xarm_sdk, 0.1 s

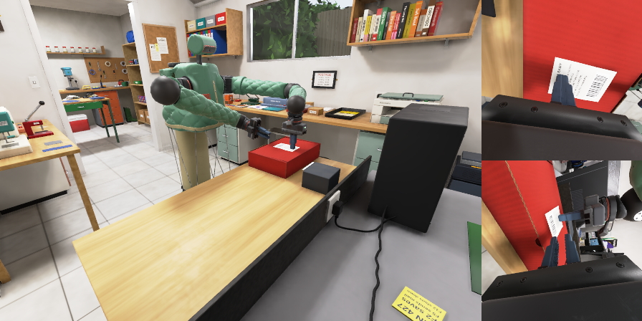R 725 -91 125, 97 0 -23, 23 0 97, 14. L 879 -86 92, -1 0 -100, -100 -1 1, 0. Base. Camera 1409 -1026 468, -63 67 -39, 73 68 -2
right.set_servo_cartesian([725.2, -90.7, 124.8, 103.3, -0.2, 90.1])
right.set_gripper_position(108)
left.set_servo_cartesian([878.7, -85.6, 92.0, 179.7, -0.1, -89.5])
left.set_gripper_position(0)
base.move(0.0, 0.0, 0.0)

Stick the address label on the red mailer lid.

right.set_servo_cartesian([725.1, -91.4, 125.7, 103.3, -0.2, 90.3])
left.set_servo_cartesian([878.7, -85.8, 87.2, 179.6, -0.1, -89.6])
